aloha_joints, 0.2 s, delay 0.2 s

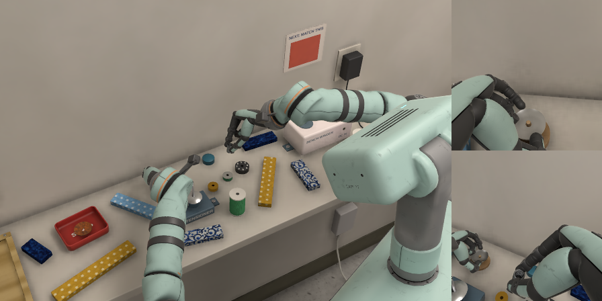R joints 57 65 -33 121 77 -85 118, 540 -173 151, 18 54 -82, 95 -32 0, 4, tips 13 24 105, 14 45 106, 5 36 59. L joints 66 11 -40 67 40 -66 100, 659 -81 24, 15 -60 -79, -97 -24 0, 23, tips 14 -15 91, 13 -64 92, 5 -36 62. Torso joints 224. Camera -55 514 974, 49 -55 -68, -75 -66 0
[1.157, 0.193, -0.697, 1.166, 0.704, -1.146, 1.743, 0.29, 0.014, -0.015, 0.091, 0.013, -0.064, 0.092, 0.005, -0.036, 0.062, 0.986, 1.142, -0.569, 2.116, 1.353, -1.487, 2.051, 0.05, 0.013, 0.024, 0.105, 0.014, 0.045, 0.106, 0.005, 0.036, 0.059, 0.224]

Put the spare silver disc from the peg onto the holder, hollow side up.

[1.157, 0.193, -0.697, 1.167, 0.704, -1.147, 1.744, 0.24, 0.014, -0.017, 0.091, 0.014, -0.060, 0.092, 0.005, -0.036, 0.063, 0.987, 1.142, -0.569, 2.116, 1.353, -1.487, 2.051, 0.00, 0.013, 0.029, 0.104, 0.014, 0.044, 0.104, 0.005, 0.036, 0.059, 0.224]
